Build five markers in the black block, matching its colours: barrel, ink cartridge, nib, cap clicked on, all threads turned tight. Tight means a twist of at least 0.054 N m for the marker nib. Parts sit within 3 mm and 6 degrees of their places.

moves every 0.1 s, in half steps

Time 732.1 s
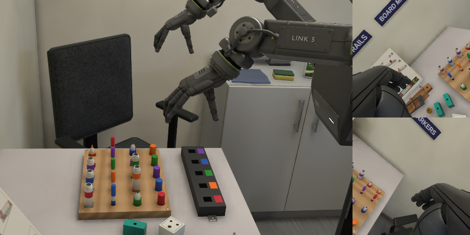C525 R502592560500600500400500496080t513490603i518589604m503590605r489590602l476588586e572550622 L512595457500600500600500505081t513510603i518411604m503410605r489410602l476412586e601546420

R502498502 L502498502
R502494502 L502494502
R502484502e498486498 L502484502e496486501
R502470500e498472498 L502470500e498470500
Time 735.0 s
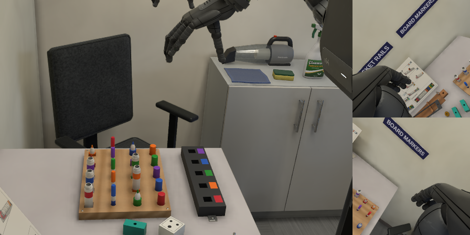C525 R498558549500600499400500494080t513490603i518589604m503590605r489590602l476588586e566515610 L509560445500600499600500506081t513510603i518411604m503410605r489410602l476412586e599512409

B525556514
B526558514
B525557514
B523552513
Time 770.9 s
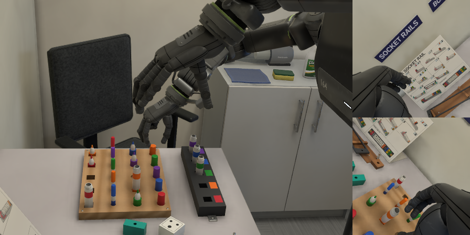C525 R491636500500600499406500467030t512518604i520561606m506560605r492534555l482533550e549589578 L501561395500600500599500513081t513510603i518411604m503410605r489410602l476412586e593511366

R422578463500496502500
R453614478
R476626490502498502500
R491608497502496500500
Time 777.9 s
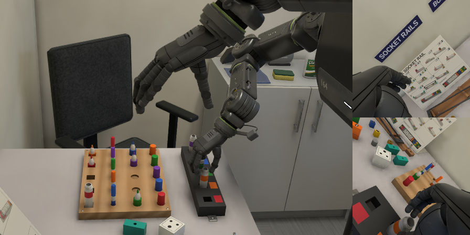C525 R528654502500600499408500462029t512518605i520560605m506560606r492534556l482533550e563596585 L501561395500600500599500513081t513510603i518411604m503410605r489410602l476412586e593511366

R491370497500498500500e469452509
R481370493
R463378488502496500500
R433420477
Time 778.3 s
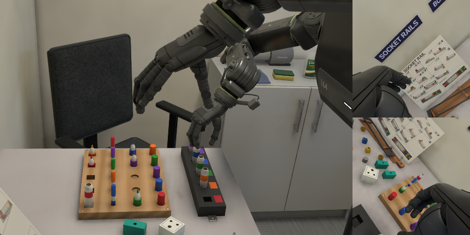C525 R524633501500600500408500461029t512518605i520560605m506560606r492534556l482533550e557589586 L501561395500600500599500513081t513510603i518411604m503410605r489410602l476412586e593511366

R403464466500496500500
R383500459
R375514459
R375520459500498502500e446510434
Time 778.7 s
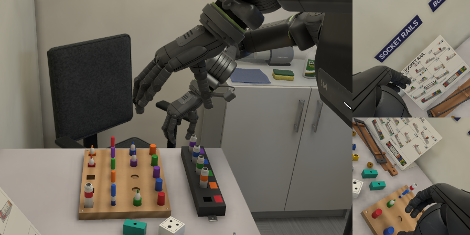C525 R506629494501600500409501459029t512518605i520560605m506560606r492534556l482533550e548589577 L501561395500600500599500513081t513510603i518411604m503410605r489410602l476412586e593511366

R373520459500498502500e445506430
R373522459e447504426
R373522457498498502500e450506421
R373522459e451502415
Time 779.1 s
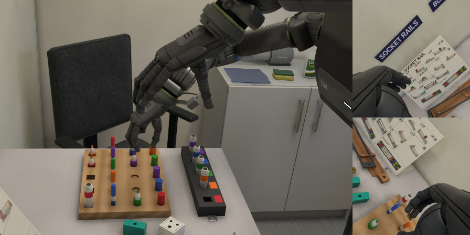C525 R487632488501600500409501458029t512518605i520560605m506560606r492534556l482533550e539590565 L501561395500600500599500513081t513510603i518411604m503410605r489410602l476412586e593511366

R375524459501498504500
R377530460501498504500
R384542463501496504500
R410570471
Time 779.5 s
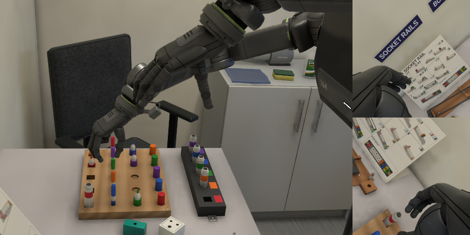C525 R463637479501600500410501456029t512518605i520560605m506560606r492534556l482533550e531590548 L501561395500600500599500513081t513510603i518411604m503410605r489410602l476412586e593511366

R438600480
R466620490500498502500
R483624497
R496604503501498504500
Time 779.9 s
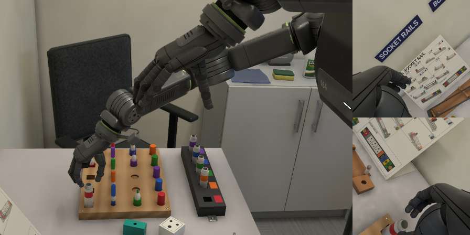C525 R454655476501600500411501455029t512518605i520560605m506561606r492534556l482533550e531594534 L501561395500600500599500513081t513510603i518411604m503410605r489410602l476412586e593511366

R501576504501498504500
R503544504
hold
hold
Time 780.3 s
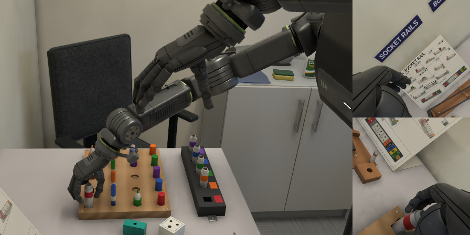C525 R454665476500600500411500454029t512518605i520560605m506561606r492534556l482533550e533598529 L501561395500600500599500513081t513510603i518411604m503410605r489410602l476412586e593511366

hold
hold
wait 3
R505498503
hold
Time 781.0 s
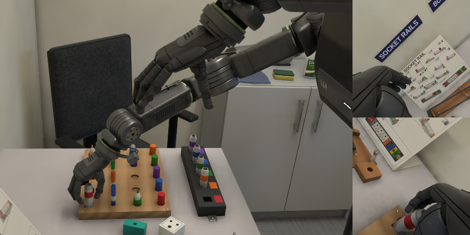C525 R454665476500600500411500454029t512518605i520560605m506561606r492534556l482533550e533598529 L501561395500600500599500513081t513510603i518411604m503410605r489410602l476412586e593511366

hold
hold
Rt500503500i500498500m500496500
Rt500505500i500496500m500494500
Rt500505500m500494500
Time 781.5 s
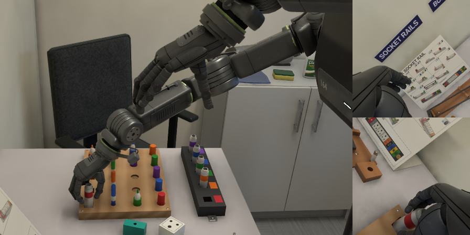C525 R454665476500600500411500454025t513521605i520559605m506557606r492534556l482533550e533598529 L501561395500600500599500513081t513510603i518411604m503410605r489410602l476412586e593511366

Rt500505500i500496500m500494499
Rt500504500i500496500m500494500
Rt500504500i500496500m500494500
Rt500499500i500496500m499500500
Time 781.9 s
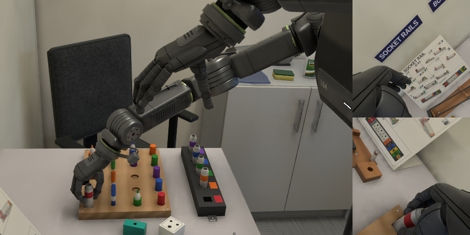C525 R454665476500600500411500454016t513524605i520554605m506552606r492534556l482533550e533598529 L501561395500600500599500513081t513510603i518411604m503410605r489410602l476412586e593511366

Ri500495500
Rt500500499i500497500m500501499
Rt500507499i500500499m500496499r500500499l501500499
R503494504r500500498
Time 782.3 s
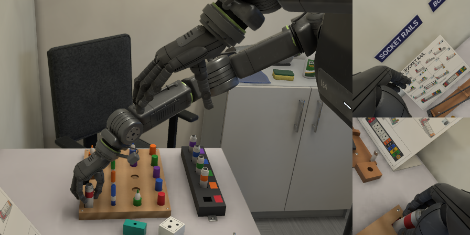C525 R454665476500600500411500454016t512523605i520552605m505552605r492534555l482533550e533598529 L501561395500600500599500513081t513510603i518411604m503410605r489410602l476412586e593511366

R503480504l500500498
R505460503t500505499i500499500r500500498
R511428502t500504499m500496499e489474541
R519400505e486466557
